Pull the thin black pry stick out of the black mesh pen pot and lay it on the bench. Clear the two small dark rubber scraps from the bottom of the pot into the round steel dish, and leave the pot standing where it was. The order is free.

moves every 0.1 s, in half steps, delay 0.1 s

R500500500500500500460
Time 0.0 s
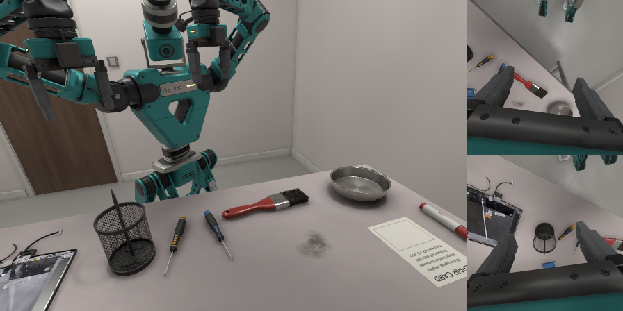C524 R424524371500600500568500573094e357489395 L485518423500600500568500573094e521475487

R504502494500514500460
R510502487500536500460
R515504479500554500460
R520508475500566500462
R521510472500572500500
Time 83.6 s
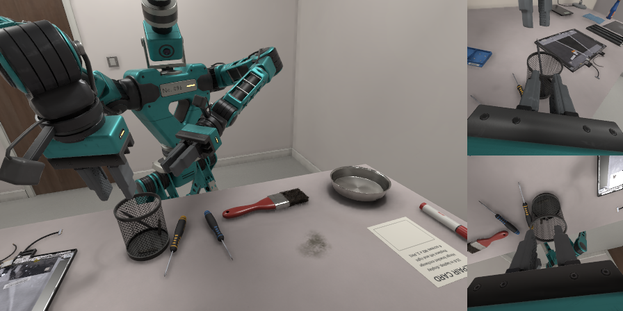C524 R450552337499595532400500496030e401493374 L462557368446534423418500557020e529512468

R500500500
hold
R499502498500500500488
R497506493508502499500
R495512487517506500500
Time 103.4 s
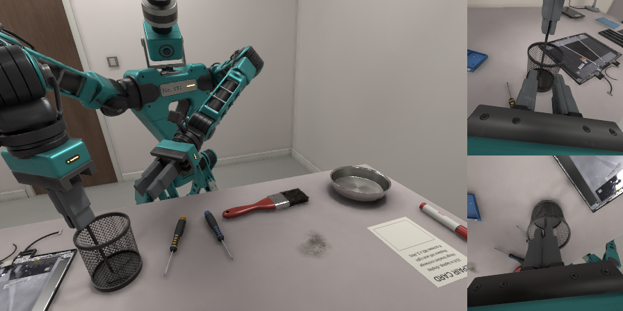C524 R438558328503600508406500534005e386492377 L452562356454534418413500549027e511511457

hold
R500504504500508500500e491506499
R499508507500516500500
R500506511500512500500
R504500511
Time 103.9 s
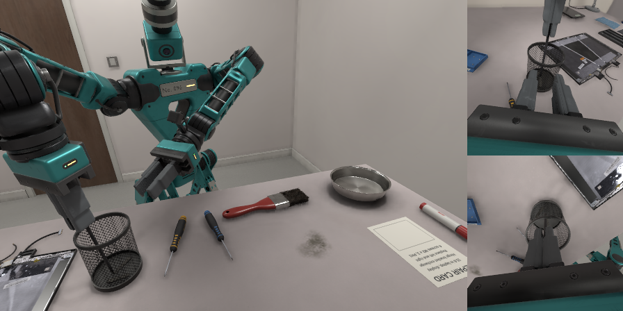C524 R438559329503600508409500541005e384493377 L452562356454534418413500549027e511511457

R504498511
R504500511
R504502509
R503500507
R503498507
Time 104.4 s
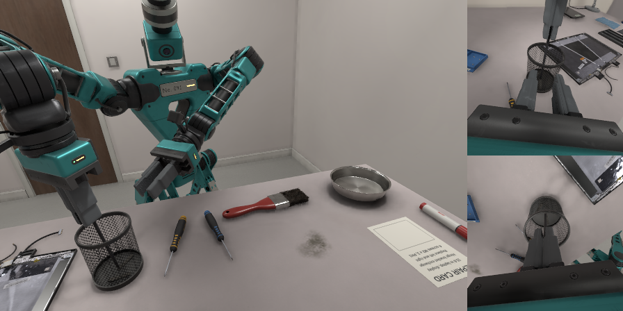C524 R439558332503600508409500542005e384492377 L452562356454534418413500549027e511511457

R502496506
R503492507
R504490509
R506486509
R506484509
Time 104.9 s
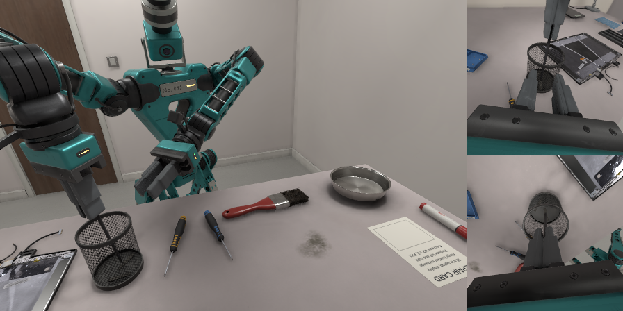C524 R440556334503600508409500542005e383491378 L452562356454534418413500549027e511511457

R505484513
R506484515
R507486517
R509486516
R509488516
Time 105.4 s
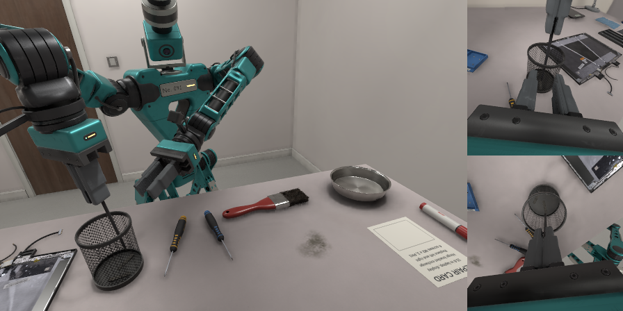C524 R442552339503600508409500542005e383489380 L452562356454534418413500549027e511511457

R507490517
R506492515
R505496513
R503498507
hold
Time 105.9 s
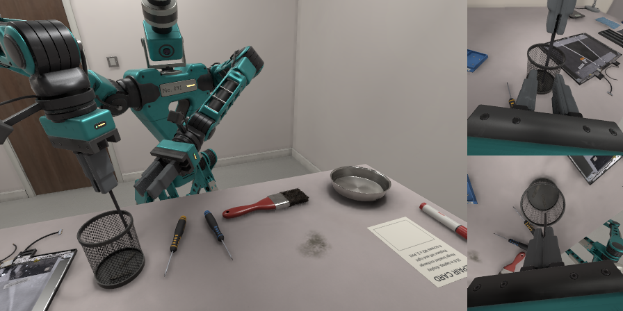C524 R443550342503600508409500542005e382487381 L452562356454534418413500549027e511511457

R500500500
hold
R499502496
R491512478
R481526458500498500500
R479536453500496500500
R482538462500496500500
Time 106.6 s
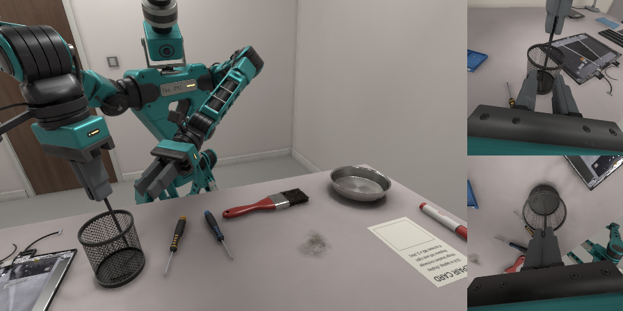C524 R441554336503600508409500541005e384490378 L452562356454534418413500549027e511511457

R491528478
R497516493
R500506500
hold
hold
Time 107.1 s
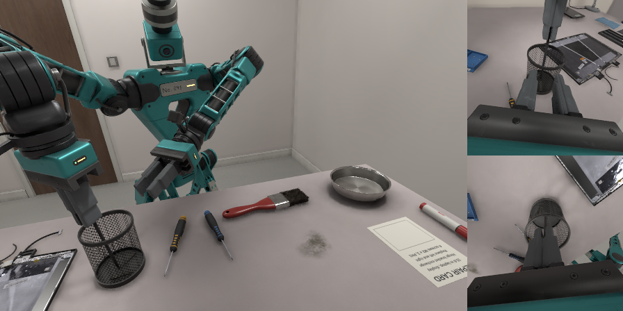C524 R439559332503600508408500539005e384492377 L452562356454534418413500549027e511511457

R502502499
R503498501
R504498505
R505498507
R505498507
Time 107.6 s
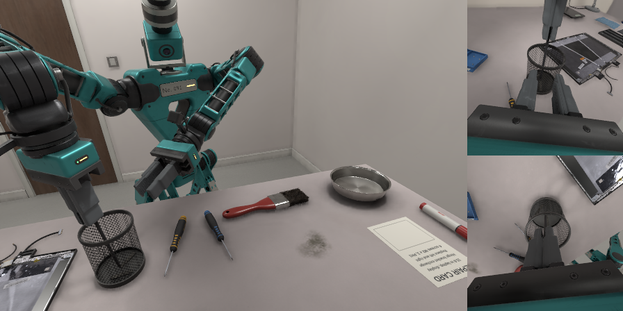C524 R439559332503600508408500539005e384492377 L452562356454534418413500549027e511511457

R503500507
R502500506
hold
hold
hold
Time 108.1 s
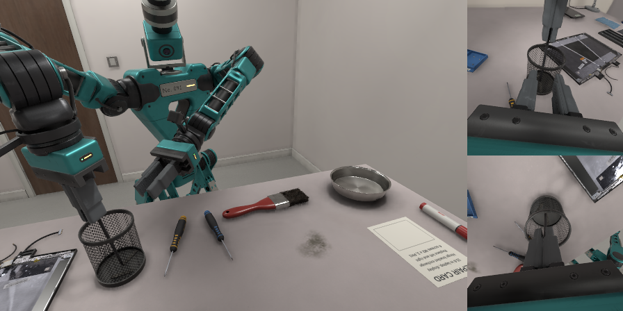C524 R440559333503600508408500539005e384491378 L452562356454534418413500549027e511511457

R501500502
R501498502
R501496502
R501496504
R501496504
R501494504
